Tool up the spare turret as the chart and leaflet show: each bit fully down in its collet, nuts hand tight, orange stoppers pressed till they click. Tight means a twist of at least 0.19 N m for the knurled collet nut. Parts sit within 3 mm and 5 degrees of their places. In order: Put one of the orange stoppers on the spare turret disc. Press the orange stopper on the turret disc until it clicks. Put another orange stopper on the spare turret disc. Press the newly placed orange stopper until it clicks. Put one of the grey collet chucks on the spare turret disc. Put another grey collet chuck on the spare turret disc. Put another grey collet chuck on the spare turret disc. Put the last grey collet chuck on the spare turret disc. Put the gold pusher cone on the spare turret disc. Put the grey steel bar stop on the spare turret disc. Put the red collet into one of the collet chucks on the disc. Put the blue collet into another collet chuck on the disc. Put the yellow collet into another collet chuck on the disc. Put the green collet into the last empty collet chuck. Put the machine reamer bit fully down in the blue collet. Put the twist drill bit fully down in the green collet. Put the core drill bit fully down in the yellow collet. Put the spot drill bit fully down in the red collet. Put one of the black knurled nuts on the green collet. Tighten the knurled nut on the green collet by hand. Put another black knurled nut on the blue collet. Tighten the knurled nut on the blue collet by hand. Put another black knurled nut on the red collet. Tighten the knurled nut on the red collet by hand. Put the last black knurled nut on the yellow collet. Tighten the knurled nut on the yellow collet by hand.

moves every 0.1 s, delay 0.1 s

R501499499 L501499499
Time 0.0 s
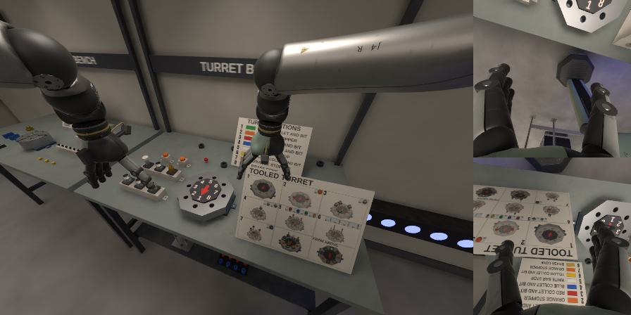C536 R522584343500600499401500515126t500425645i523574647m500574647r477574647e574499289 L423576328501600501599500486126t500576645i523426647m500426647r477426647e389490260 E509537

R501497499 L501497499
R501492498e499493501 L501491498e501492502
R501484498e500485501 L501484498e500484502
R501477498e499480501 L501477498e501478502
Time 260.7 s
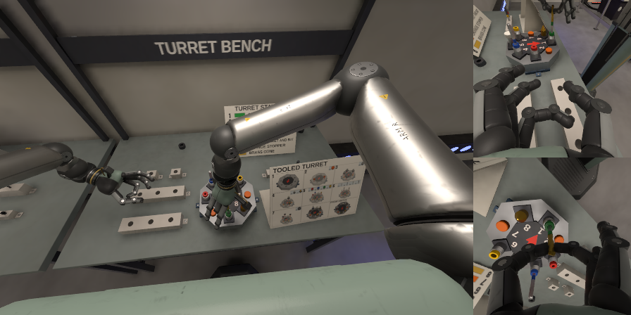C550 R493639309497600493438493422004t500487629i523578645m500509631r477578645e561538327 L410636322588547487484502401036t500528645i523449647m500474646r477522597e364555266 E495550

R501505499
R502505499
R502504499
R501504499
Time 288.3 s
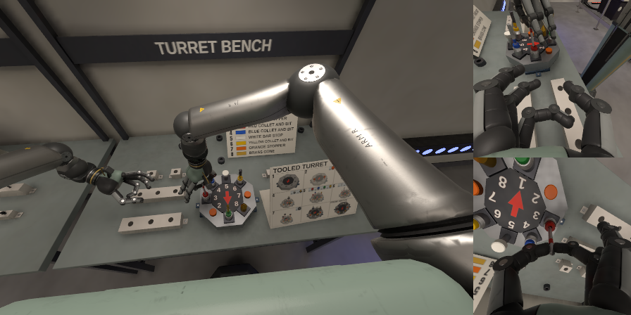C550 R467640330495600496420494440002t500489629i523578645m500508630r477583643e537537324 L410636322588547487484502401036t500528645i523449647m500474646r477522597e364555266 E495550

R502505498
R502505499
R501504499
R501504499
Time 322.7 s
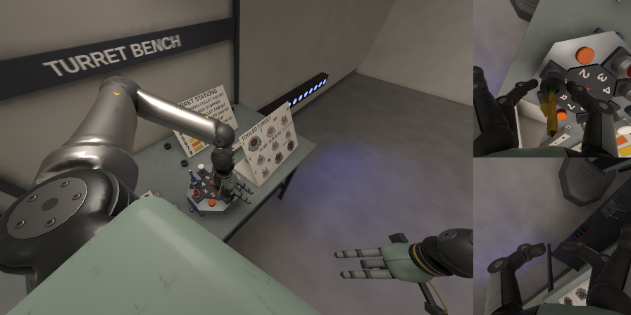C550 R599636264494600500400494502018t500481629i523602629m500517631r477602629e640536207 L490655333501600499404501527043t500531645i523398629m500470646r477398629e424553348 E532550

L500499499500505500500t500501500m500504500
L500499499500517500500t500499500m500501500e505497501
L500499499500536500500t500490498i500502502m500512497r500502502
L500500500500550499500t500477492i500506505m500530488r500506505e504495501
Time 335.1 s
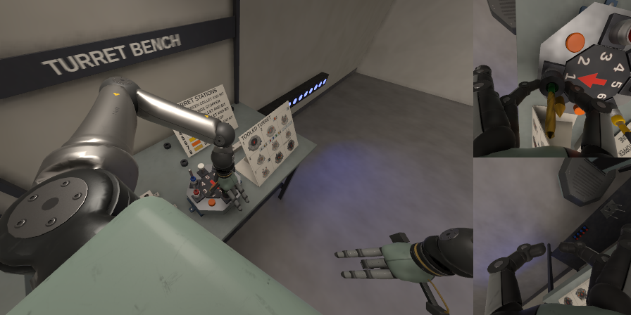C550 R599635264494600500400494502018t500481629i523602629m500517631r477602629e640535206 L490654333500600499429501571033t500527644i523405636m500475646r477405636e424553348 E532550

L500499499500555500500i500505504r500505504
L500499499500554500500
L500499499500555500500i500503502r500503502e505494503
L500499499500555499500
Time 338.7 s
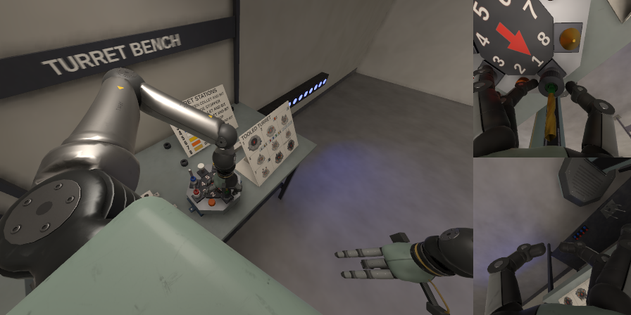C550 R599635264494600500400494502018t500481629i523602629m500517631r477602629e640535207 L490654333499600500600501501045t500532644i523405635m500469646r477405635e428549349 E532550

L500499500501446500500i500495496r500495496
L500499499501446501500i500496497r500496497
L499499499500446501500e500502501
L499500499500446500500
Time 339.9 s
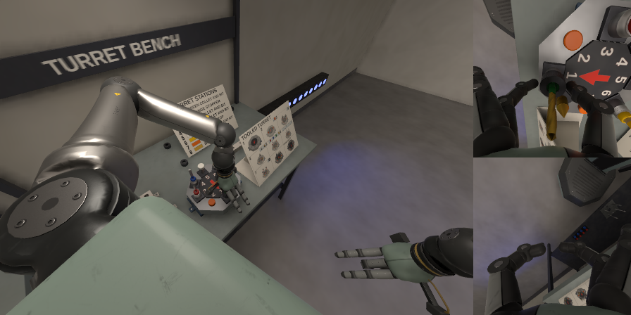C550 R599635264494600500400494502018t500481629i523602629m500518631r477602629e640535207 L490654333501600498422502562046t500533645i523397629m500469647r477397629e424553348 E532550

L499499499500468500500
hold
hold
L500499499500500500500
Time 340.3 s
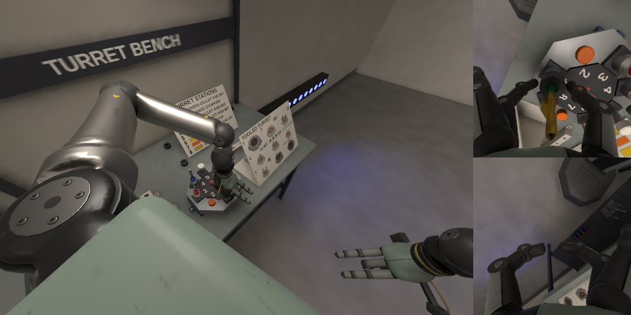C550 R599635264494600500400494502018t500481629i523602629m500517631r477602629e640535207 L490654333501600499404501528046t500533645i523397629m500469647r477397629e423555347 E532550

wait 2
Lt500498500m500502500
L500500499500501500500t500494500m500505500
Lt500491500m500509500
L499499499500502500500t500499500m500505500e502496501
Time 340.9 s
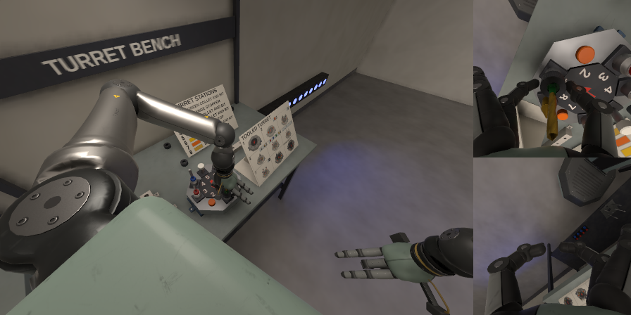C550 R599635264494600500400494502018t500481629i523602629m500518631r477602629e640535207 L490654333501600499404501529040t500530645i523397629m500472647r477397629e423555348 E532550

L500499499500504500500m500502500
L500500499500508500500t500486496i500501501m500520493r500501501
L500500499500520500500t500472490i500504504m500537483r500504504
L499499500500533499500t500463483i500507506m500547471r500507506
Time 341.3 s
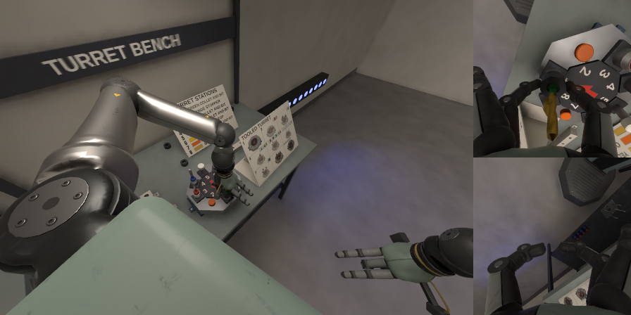C550 R599635264494600500400494502018t500481629i523602629m500517631r477602629e640535207 L490654333501600498410501543035t500529645i523399630m500476646r477399630e424554348 E532550

L500499500500539499500i500507506m500546472r500507506
L500499500500539500500i500507505m500547471r500507505e506496502
L500498499500534500500i500507505r500507505
L500498499500529500500
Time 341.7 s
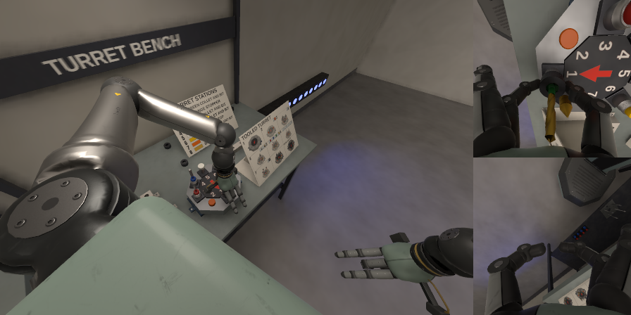C550 R599635264494600500400494502018t500481629i523602629m500517631r477602629e640535207 L490655333500600498442502581033t500527645i523407637m500476646r477407637e425553348 E532550

L500498499500527500500i500506504r500506504
L500498500500526499500
L500498500500525499500
L500498499501525500500e504496502
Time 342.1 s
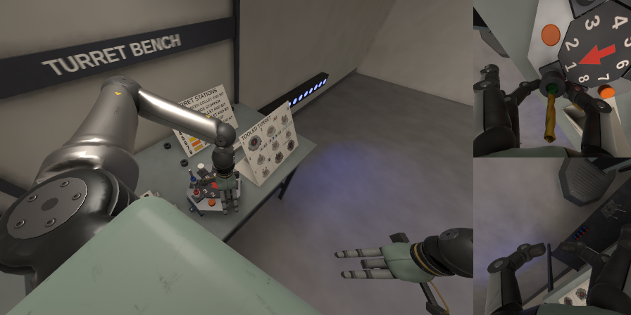C550 R599635264494600500400494502018t500481629i523602629m500518631r477602629e640535207 L490655333500600498483502599033t500527644i523413641m500476646r477413641e425553348 E532550

L501498499501526500500
L501498500500525500500i500502501r500502501
L500498500500526500500
L500498499500525499500
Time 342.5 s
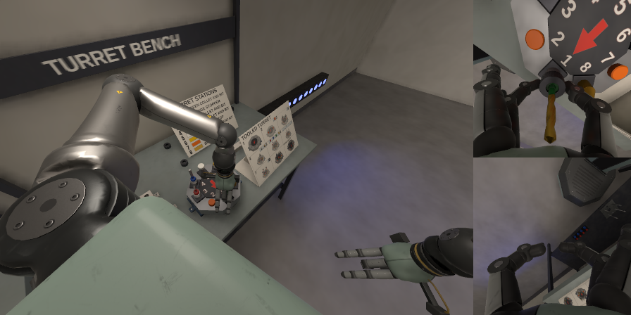C550 R599635264494600500400494502018t500481629i523602629m500518631r477602629e640535207 L490655333499600498517502598033t500527644i523415642m500476646r477415642e426552349 E532550

L500498499500525499500i500502501r500502501e503496500
L500498499500526500500
L500498499501526500500
L500498499500526499500
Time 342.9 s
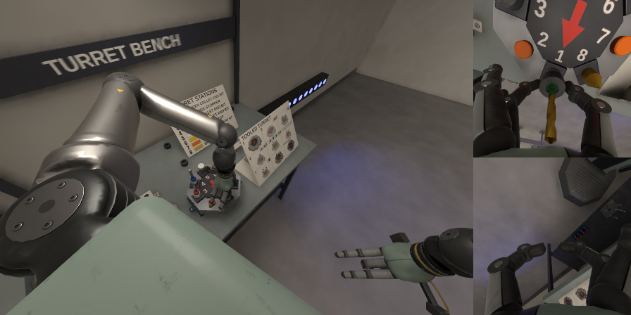C550 R599635264494600500400494502018t500481629i523602629m500517631r477602629e640535206 L490655333498600499557502582033t500527644i523417643m500476646r477417643e427551349 E532550

L500498499500526499500
L500498500500525500500i500502501r500502501
L500498500500526500500e505495502
L500498499500525500500
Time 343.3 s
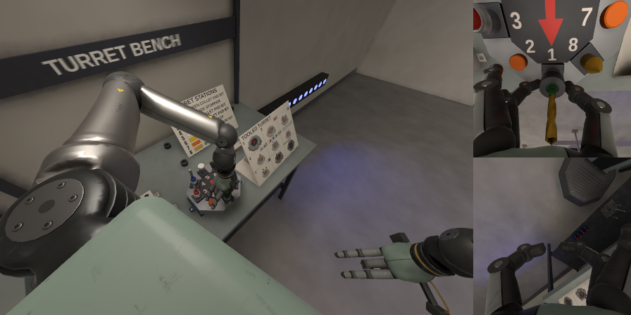C550 R599635264494600500400494502018t500481629i523602629m500517631r477602629e640535207 L490655333498600499581502558033t500527644i523418644m500476646r477418644e427551349 E532550

L500498499501525499500
L500498499500526499500
L500498499500526499500
L500498499500526500500
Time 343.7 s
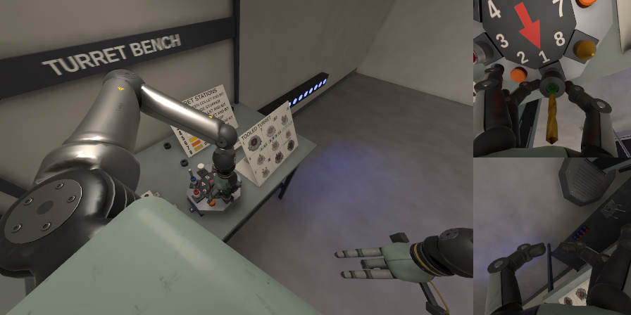C550 R599635264494600500400494502018t500481629i523602629m500518631r477602629e640535206 L490655333499600500598502518033t500527644i523418644m500476646r477418644e428550349 E532550

L500498499500526500500
L500498499500526499500e500496500
L500498499500525499500
L500498499500525499500
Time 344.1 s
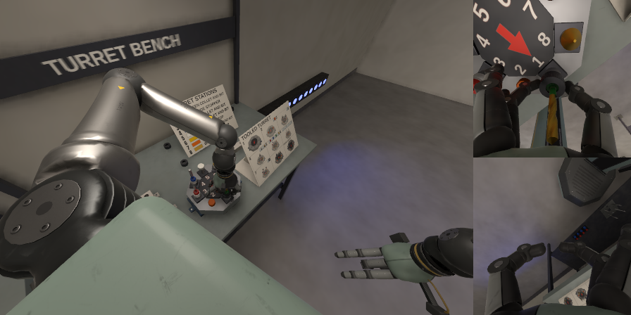C550 R599635264494600500400494502018t500481629i523602629m500517631r477602629e640535206 L490655333499600500599501485033t500527644i523418644m500476646r477418644e428549349 E532550

L500498499500526500500
L500498499500526500500
L500498499500525499500
L500498499500526499500e501495500
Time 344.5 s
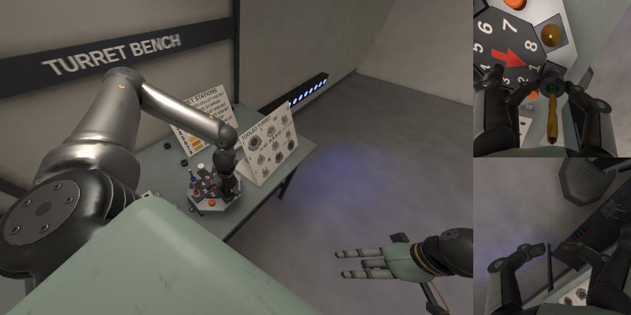C550 R599635264494600500400494502018t500481629i523602629m500517631r477602629e640535206 L490655333499600501586502448033t500527644i523418644m500476646r477418644e429548349 E532550

L500498499500526499500
L500498499500526500500
L499498499500525500500
L499498499500526500500
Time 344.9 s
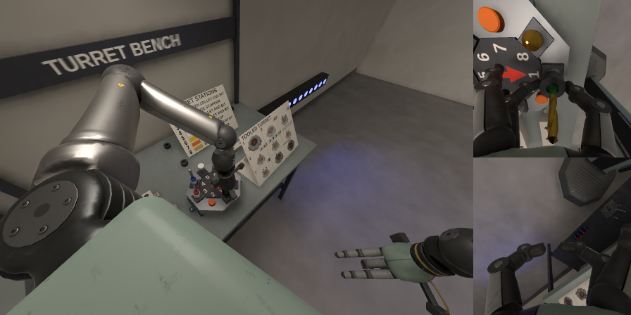C550 R599635264494600500400494502018t500481629i523602629m500517631r477602629e640535206 L490655333499600501556502417033t500527644i523418644m500476646r477418644e429547349 E532550

L499498499499526499500
L499498499499525499500
L499499499500497500500
hold
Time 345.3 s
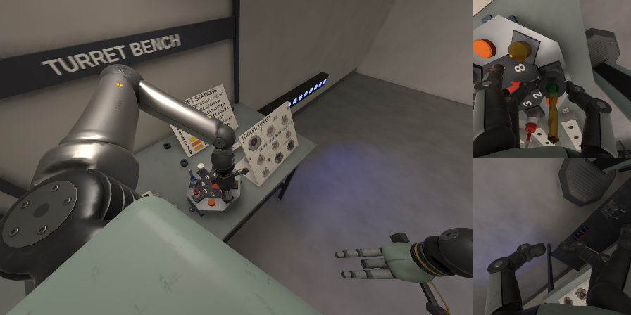C550 R599635264494600500400494502018t500481629i523602629m500517631r477602629e640535206 L490655333500600501532501405033t500527644i523418644m500476646r477418644e428547349 E532550

hold
L500499499500500500500
hold
hold
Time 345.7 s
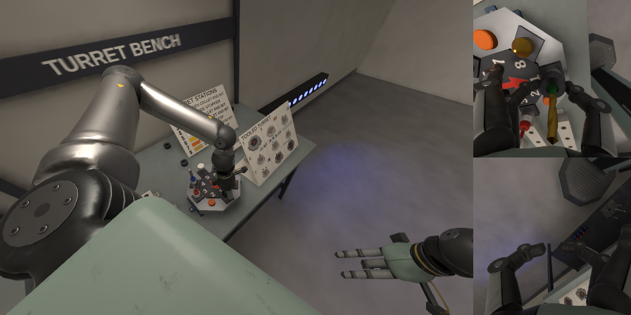C550 R599635264494600500400494502018t500481629i523602629m500518631r477602629e640535206 L490655333500600502542502409033t500527644i523418644m500476646r477418644e428547349 E532550

L499499499500503500500
L499499499500506500500
L499499499500508500500
L500499499500507500500
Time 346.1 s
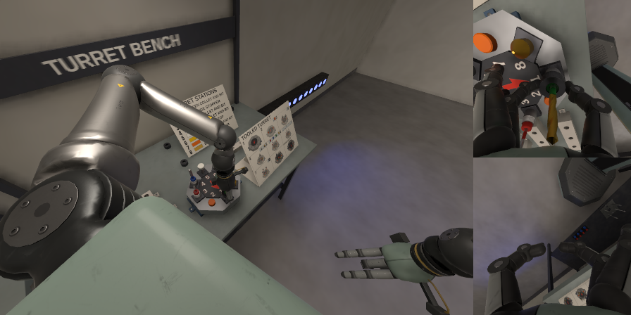C550 R599635264494600500400494502018t500481629i523602629m500517631r477602629e640535207 L490655333500600502537502407033t500527644i523418644m500476646r477418644e428547349 E532550

L499499499500505500500
hold
hold
hold
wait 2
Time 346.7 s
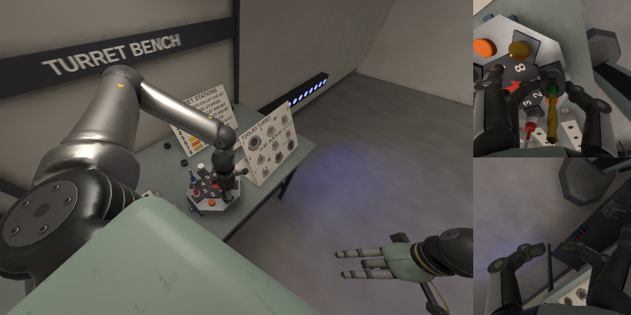C550 R599635264494600500400494502018t500481629i523602629m500517631r477602629e640535207 L490655333500600502532502405035t500528645i523418644m500475647r477418644e428547349 E532550

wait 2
Lt500480494m500530488
Lt500498500m500503500
Lt500501500m500500501
L498499499m500500499
Lt500500499m500500499
L499499499500501500500t500500499
Lt500504500m500497500
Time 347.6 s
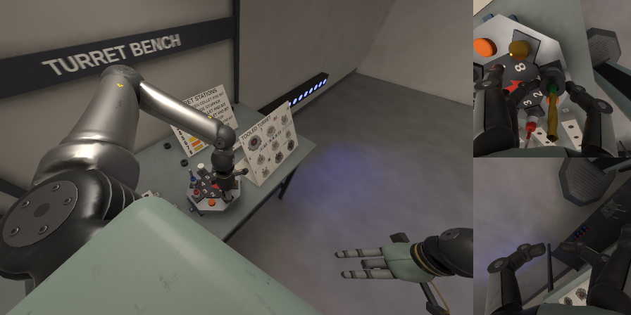C550 R599635264494600500400494502018t500481629i523602629m500517631r477602629e640535207 L489655333500600502531502405039t500530645i523418644m500473647r477418644e428547349 E532550

Lt500506500i500490494m500494500r500490494
Li500485490r500485490
Lt500502500i500484489m500497500r500484489
Li500489491r500489491
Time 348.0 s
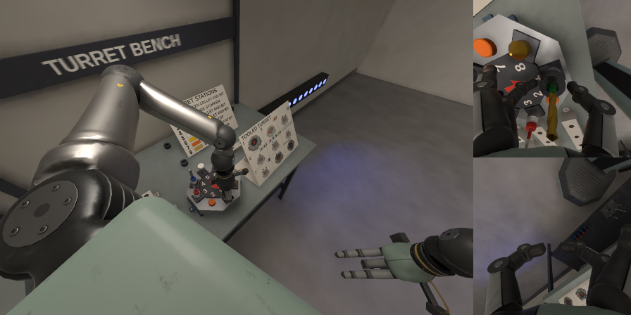C550 R599635264494600500400494502018t500481629i523602629m500518631r477602629e640535207 L489655333500600502530502405049t500535645i523408637m500468647r477408637e428547349 E532550

Lt500499500i500493494r500493494
Li500496496r500496496
L500500499i500497498r500497498
hold
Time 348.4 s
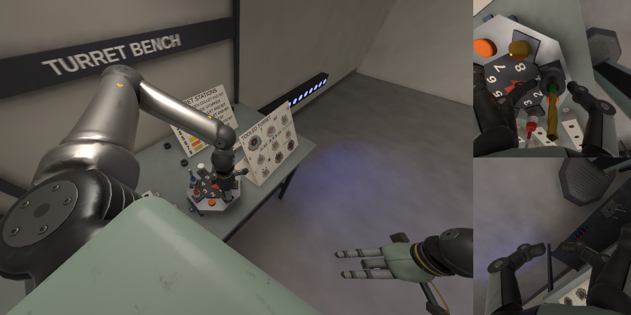C550 R599635264494600500400494502018t500481629i523602629m500517631r477602629e640535207 L489655333500600502530502405049t500534645i523398629m500468647r477398629e428547349 E532550

hold
hold
L500481499
L500462500e492477497
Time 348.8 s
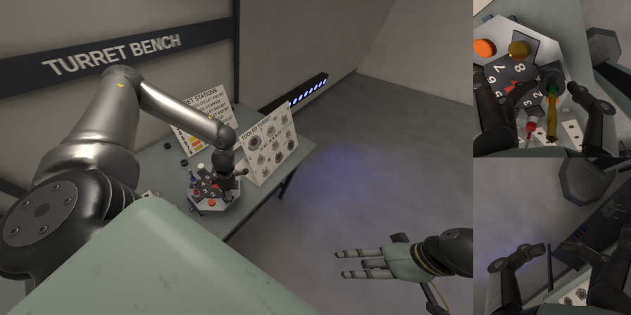C550 R599635264494600500400494502018t500481629i523602629m500518631r477602629e640535206 L489654333499600502530502405048t500534645i523397629m500468647r477397629e428547349 E532550

L499451500e490473494
L501449499e492473494
L509453500500494500500e502474496
L520463502500487500500e518471500
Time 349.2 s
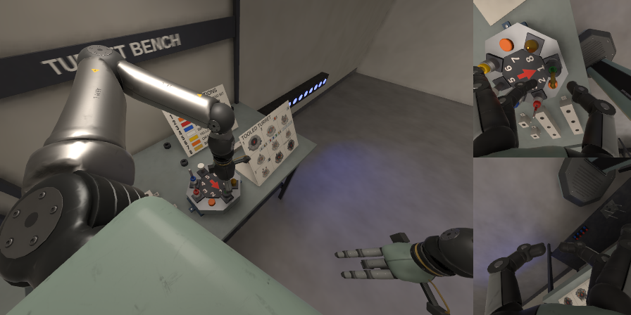C550 R599634264494600500400494502018t500481629i523602629m500518631r477602629e640535207 L490633333500600502532502405048t500534645i523398629m500468647r477398629e424537347 E532550

L531476503499483501500e533473504
L538485503499482501500e542480505
L541491503500481500500e543488505
L540493503501482500500
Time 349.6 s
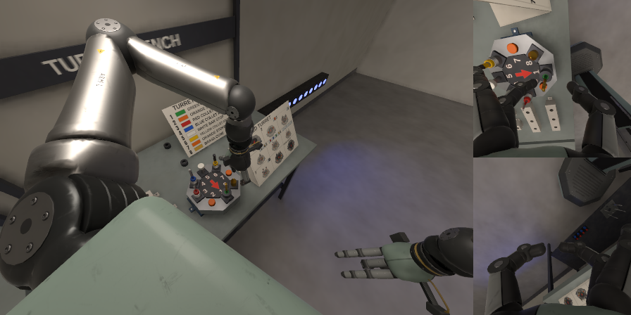C550 R599635264494600500400494502018t500481629i523602629m500517631r477602629e639535207 L506623335499600501558502418048t500534645i523398629m500468647r477398629e440525348 E532550

L537494503500483500500e540493501
L533496502500485499500e536489497
L519498501500491499500e521490497
L505498500
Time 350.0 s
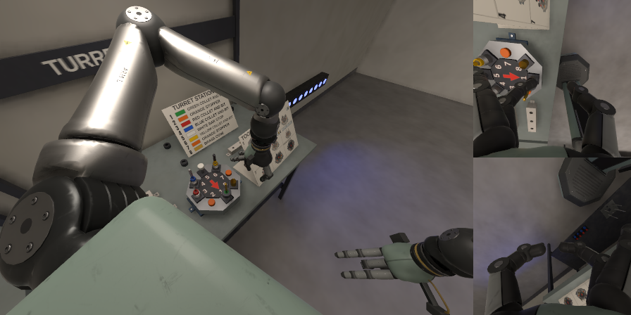C550 R599635264494600500400494502018t500481629i523602629m500518631r477602629e639535206 L520622336499600501573502431048t500534645i523398629m500468647r477398629e453522348 E532550

hold
hold
L498500500
hold
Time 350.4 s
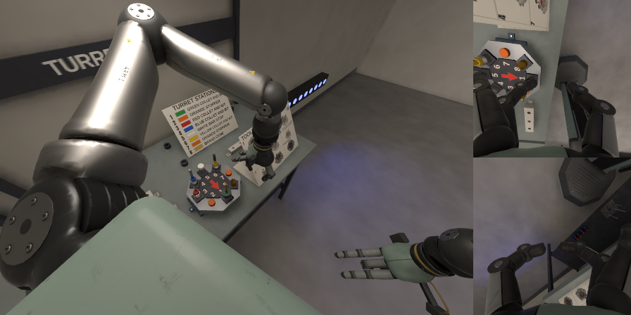C550 R599635264494600500400494502018t500481629i523602629m500517631r477602629e640535206 L520622337499600501574501432048t500534645i523398629m500468647r477398629e454520348 E532550

hold
L498500500
hold
hold
hold
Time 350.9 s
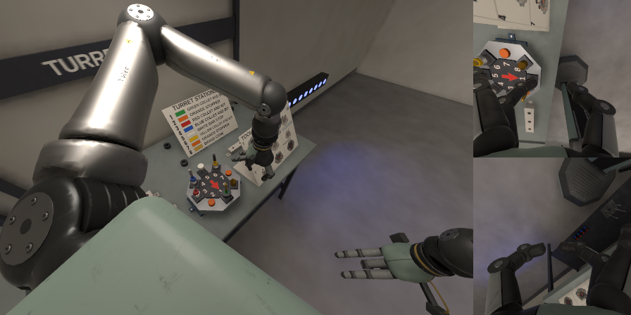C550 R599635264493600500400494502018t500481629i523602629m500517631r477602629e640535207 L520622337499600501573501432048t500534645i523398629m500468647r477398629e454521348 E532550

B500500504
B500499517
B499499535
B499499550
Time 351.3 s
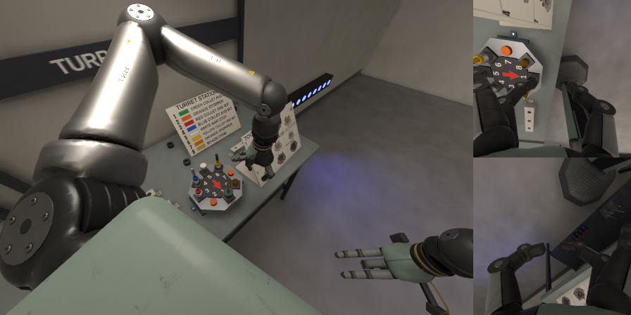C550 R599635264493600500400493502018t500481629i523602629m500517631r477602629e639535207 L520622337499600501573502432048t500534645i523398629m500468647r477398629e453521348 E532550

B499498559
B499498561
B498499557
B499499546
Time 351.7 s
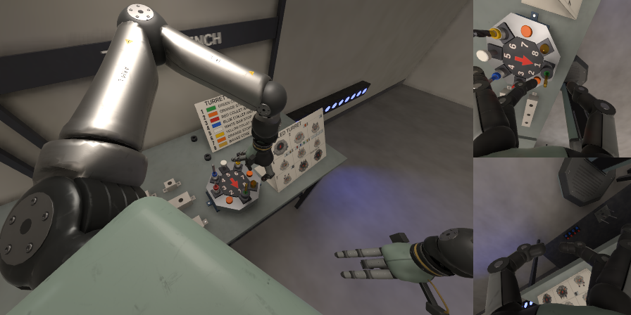C550 R599635264494600500400494502018t500481629i523602629m500517631r477602629e640535206 L520622337499600501573501432048t500534645i523398629m500468647r477398629e454521348 E532550

B499499530
B500499513
hold
hold
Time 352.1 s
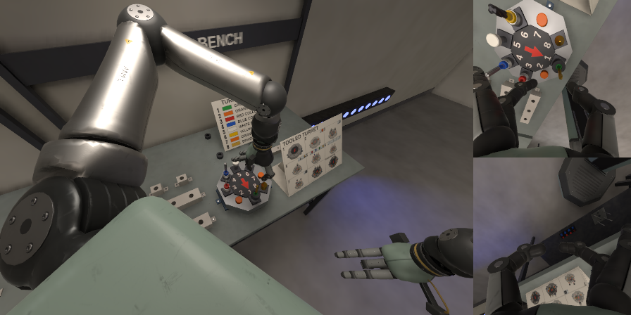C550 R599635264494600500400494502018t500481629i523602629m500517631r477602629e640535207 L520622337500600501573501432048t500534645i523398629m500468647r477398629e454521348 E532550

hold
hold
L497500502500499500500t500501500m500499500
L490504513500494500500t500504500m500496500
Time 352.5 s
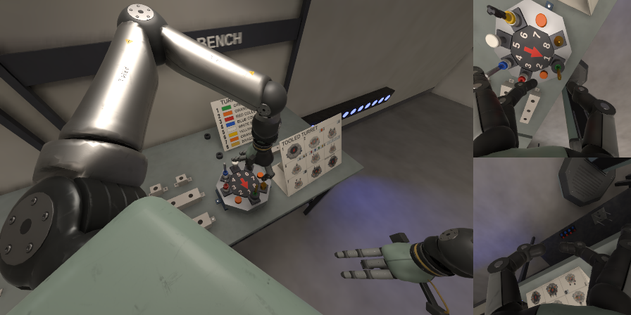C550 R599635264493600500400493502018t500481629i523602629m500518631r477602629e640535207 L520622337499600501574501432049t500534645i523398629m500468647r477398629e454521348 E532550

L482508526500489500500
L476511536500486500500
L473513541500483499500
L472514542500482499500
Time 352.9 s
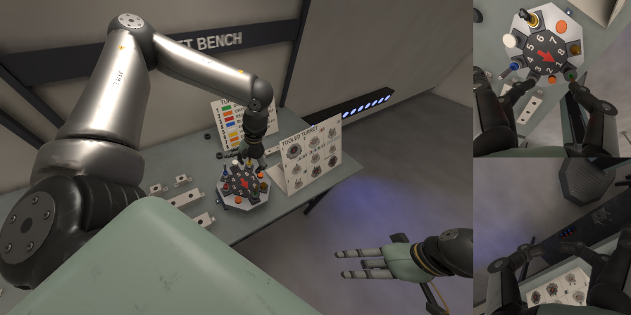C550 R599635264493600500400493502018t500481629i523602629m500518631r477602629e639535207 L512626349499600501584501446055t500537645i523398629m500465647r477398629e447524349 E532550

L472514542500482500500
L472513542501483500500e485510500
L473513541501483500500e489509500
L473513541501483500500e491509500
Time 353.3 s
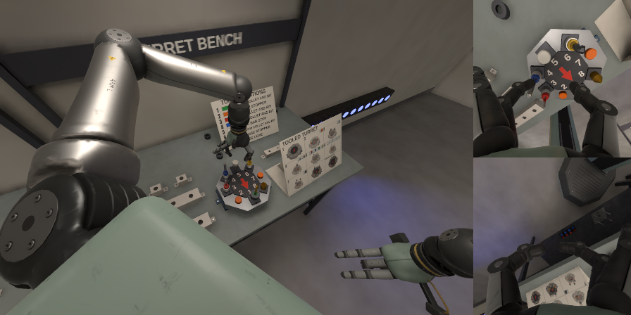C550 R599635264494600500400494502018t500481629i523602629m500518631r477602629e640535206 L499633370500600500596500473056t500538645i523398629m500464647r477398629e435531349 E532550

L473513541501482500500
L473513541501482500500
L474514541500483500500e500516503
L474518540500483500500e502522504
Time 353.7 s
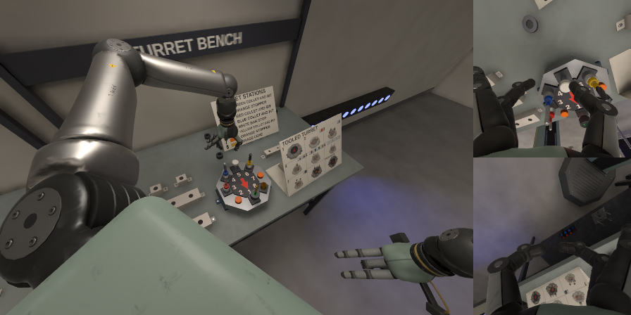C550 R599635264494600500400494502018t500481629i523602629m500517631r477602629e640535206 L488638386500600500600500496056t500538645i523398629m500464647r477398629e433534349 E532550

L475523538501482500500
L478530533501482500500
L481536529501483500500
L486542522501483500500
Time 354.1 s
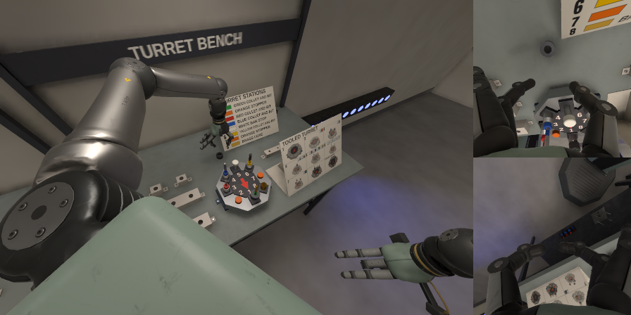C550 R599635264494600500400494502018t500481629i523602629m500518631r477602629e640535206 L478650402500600499597500523056t500538645i523398629m500464647r477398629e435543351 E532550

L490545514501483500500
L495541507501486500500
L498533502501490500500
L499518500501494500500
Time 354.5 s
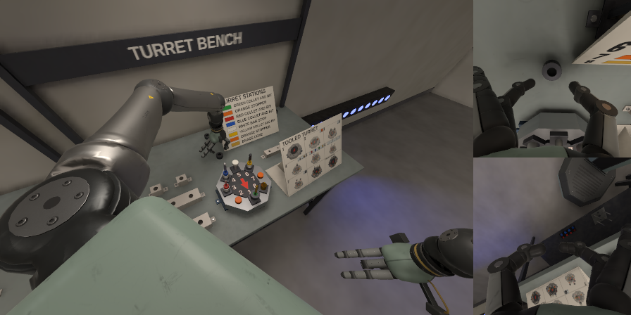C550 R599635263494600500400494502018t500481629i523602629m500517631r477602629e640535206 L474670408500600499589501545056t500538645i523398629m500464647r477398629e443559352 E532550

hold
L500499499
hold
L500500498t500498500m500502500
L499504499t500497500m500504500
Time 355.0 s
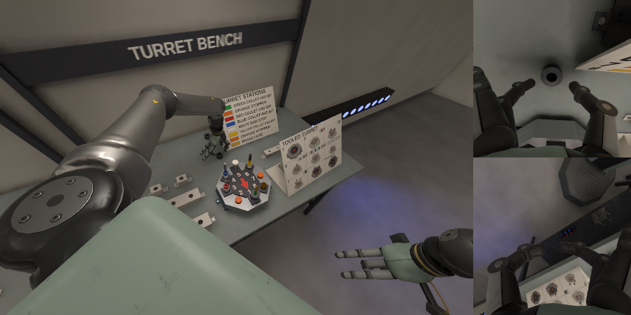C550 R599635263494600500400494502018t500481629i523602629m500517631r477602629e640535206 L474672408500600500588500547056t500538645i523398629m500464647r477398629e444560352 E532550

L498508500t500492499i500502502m500512498r500502502
L498511499t500499500i500500499m500502500r500500499
L499512499m500497500
L499511499i500498498r500498498
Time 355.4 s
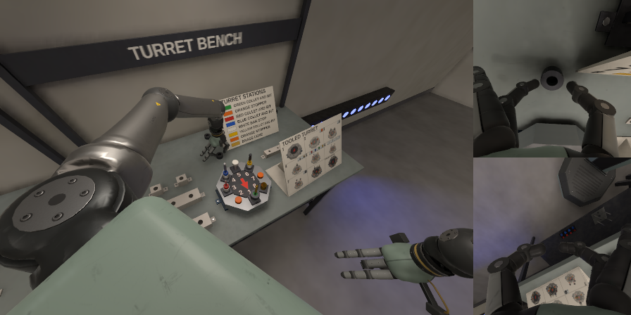C550 R599635264494600500400494502018t500481629i523602629m500518631r477602629e640535206 L473675409500600500588500547044t500533644i523399631m500472646r477399631e445562352 E532550

L500508499i500498498r500498498
L500504499
L499501498
hold
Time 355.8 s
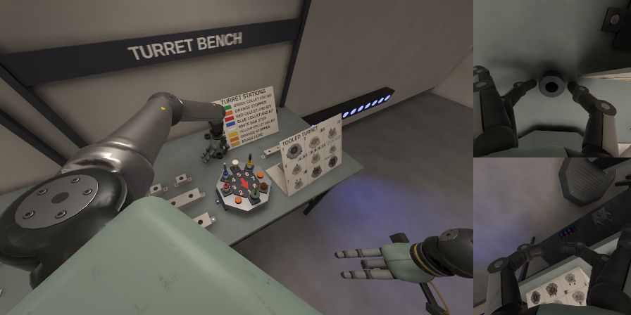C550 R599635263494600500400494502018t500481629i523602629m500517631r477602629e640535206 L473679409500600500588500547051t500535644i523401633m500466646r477401633e447565351 E532550

Li500497498r500497498
hold
Li500496496r500496496
L500498498
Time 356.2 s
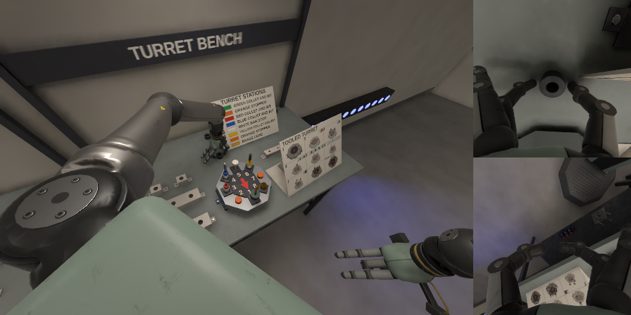C550 R599635263494600500400494502018t500481629i523602629m500518631r477602629e640535206 L473679409500600500588500547051t500535645i523400631m500466646r477400631e446565351 E532550

Li500498498r500498498
L500498498
hold
hold
hold
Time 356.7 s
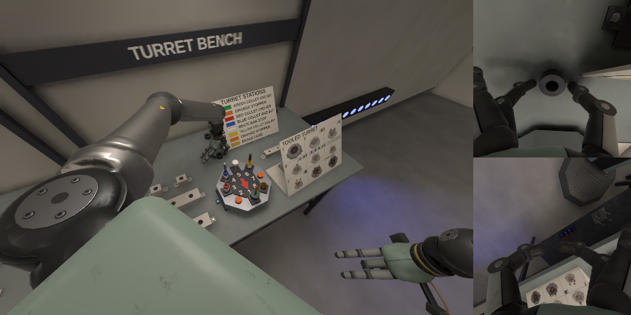C550 R599635263494600500400494502018t500481629i523602629m500517631r477602629e640535206 L473679408500600500588500547051t500535645i523397629m500466646r477397629e446565351 E532550

Lt500497500m500503500
Lt500494500m500506500
Lt500490500m500510500
Lt500489500m500511500
Lt500492498i500502502m500512497r500502502
Lt500481493i500505504m500529488r500505504
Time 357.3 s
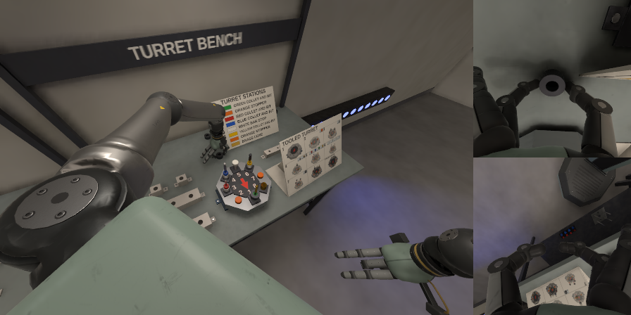C550 R599635263494600500400494502018t500481629i523602629m500517631r477602629e640535206 L473679408500600500588500547037t500528645i523397629m500473647r477397629e446565351 E532550

Lt500470486i500506505m500544475r500506505
Lt500468485i500506505m500546473r500506505
Lt500467485i500506505m500547473r500506505
Li500507505r500507505
